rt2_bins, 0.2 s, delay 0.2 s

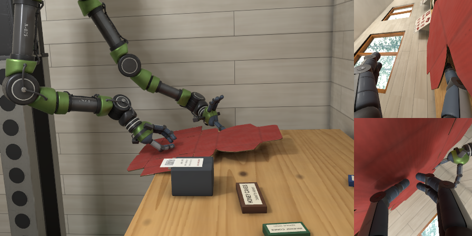R 460 -24 815, 78 43 -45, -8 78 62, 13, tips 0 -16 145, 12 14 146, -12 14 146. L 658 143 881, 50 -84 19, 25 -7 -97, 126, tips 0 75 145, 12 -74 147, -12 -74 147. Base. Camera 673 -1435 1187, -13 97 -19, 99 12 -4

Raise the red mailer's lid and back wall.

0 128 128 123 128 128 128 228 128 128 128 128 128 128 128 128 128 128 128 128 128 128 128 0 128 128 128 128 128 128 128 128 128 128 128 128
